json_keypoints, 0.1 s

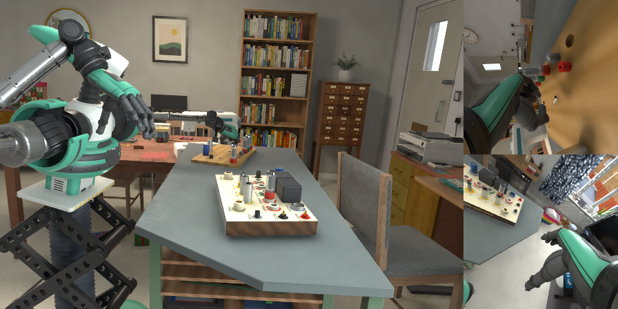R 343 -327 287, 1 0 -100, 100 0 1, 96, tips 15 -12 123, 21 106 124, 4 106 125, -13 107 122, -28 104 102. L 429 692 54, -17 68 -71, -97 -25 -2, 8, tips 18 -30 106, 18 -64 108, 6 -43 74, -10 -40 66, -21 -39 59. Base. Camera 684 -1038 433, -13 96 -24, 99 15 5
{"right": {"points": [341.9, -327.2, 407.3, 284.7, -327.5, 287.0, 400.7, -327.4, 287.7], "thumb": [14.9, -12.0, 123.1], "index": [21.1, 105.6, 124.2], "middle": [3.9, 106.3, 125.3], "ring": [-12.5, 106.7, 121.6], "little": [-28.2, 104.4, 102.2]}, "left": {"points": [448.8, 609.8, 139.5, 414.9, 688.4, 54.2, 442.2, 695.6, 54.6], "thumb": [17.8, -30.2, 106.1], "index": [17.8, -63.5, 107.6], "middle": [6.4, -43.4, 74.3], "ring": [-9.9, -40.1, 66.4], "little": [-20.9, -39.2, 59.4]}, "base": [0.0, 0.0, 0.000]}

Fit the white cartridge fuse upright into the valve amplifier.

{"right": {"points": [342.0, -327.3, 407.4, 284.8, -327.6, 287.0, 400.8, -327.5, 287.8]}, "left": {"points": [449.0, 609.8, 134.1, 415.0, 688.4, 48.8, 442.3, 695.6, 49.3], "thumb": [18.0, -30.0, 106.3], "index": [17.7, -63.6, 108.1], "middle": [5.6, -43.7, 74.1], "ring": [-9.9, -40.2, 66.6], "little": [-20.7, -39.4, 58.9]}}
